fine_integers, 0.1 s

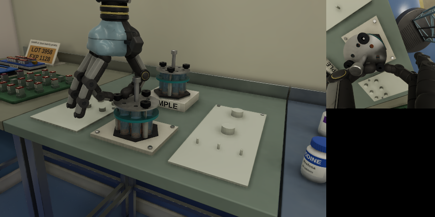R 401 -244 93, 0 0 -100, -72 69 0, 18, tips 0 -23 157, 30 97 176, 0 18 160, -30 97 175. Camera -119 -462 295, 91 18 -37, 21 -98 4
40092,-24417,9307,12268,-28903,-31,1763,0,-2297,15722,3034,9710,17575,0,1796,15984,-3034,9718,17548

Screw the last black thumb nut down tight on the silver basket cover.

40104,-24460,9293,12338,-28870,-35,283,0,-1797,15522,3034,9663,17597,0,796,15584,-3034,9563,17635
